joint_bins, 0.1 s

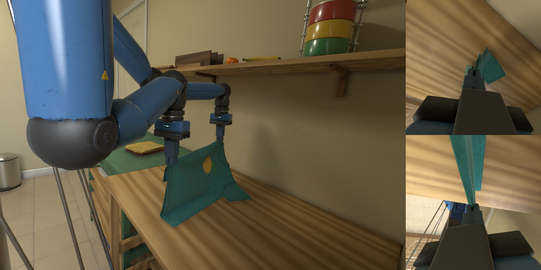R joints -41 -7 119 -2 -113 12, 311 -28 198, 1 -3 -100, 47 -88 4, 3. L joints -6 37 58 2 -93 34, 649 148 199, 2 -4 -100, 47 -88 4, 4. Torso joints 837. Base. Camera 66 -513 397, 58 79 -21, 82 -57 8

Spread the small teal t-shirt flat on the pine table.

133 127 131 127 126 116 5 130 123 137 131 124 133 0 128 128 128 128
